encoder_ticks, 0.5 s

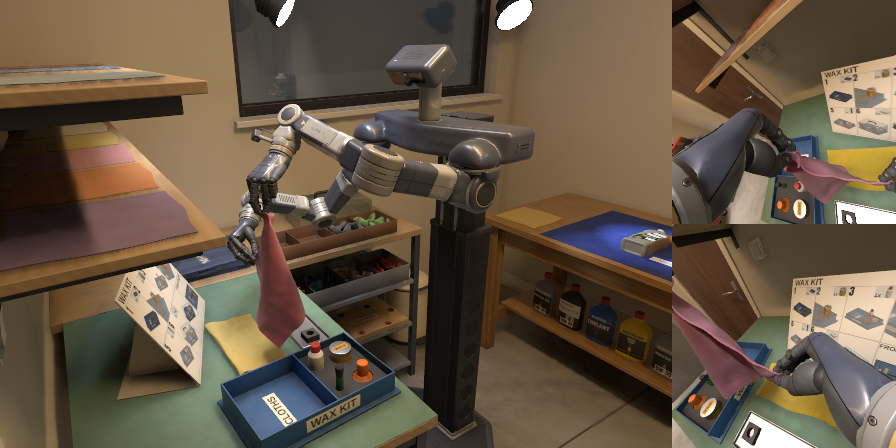R joints 62 45 -62 92 85 -65 21, 527 -158 1026, -9 80 -59, 99 11 0, 0, tips 15 40 125, 24 51 126, 7 49 126, -10 43 56, -22 42 51. L joints -4 109 -80 70 60 -111 89, 539 -32 1208, 9 6 -99, -89 -44 -11, 0, tips 11 -38 123, 24 -47 125, 6 -57 124, -10 -43 56, -22 -42 51. Torso joints 616. Base. Camera 955 988 1576, -49 -80 -35, -85 53 -3
2754,2559,1340,3097,3011,1309,2282,0,15,40,125,24,51,126,7,49,126,-10,43,56,-22,42,51,2003,3285,1136,2848,2725,786,3064,0,11,-38,123,24,-47,125,6,-57,124,-10,-43,56,-22,-42,51,616,0,0,2048

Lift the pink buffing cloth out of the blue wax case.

2764,2632,1356,3113,2996,1257,2300,0,16,57,119,22,43,123,5,40,121,-10,43,56,-22,42,51,2029,3273,1149,2894,2723,821,3028,0,17,-57,116,21,-38,121,6,-51,122,-11,-43,56,-22,-42,51,616,0,0,2048
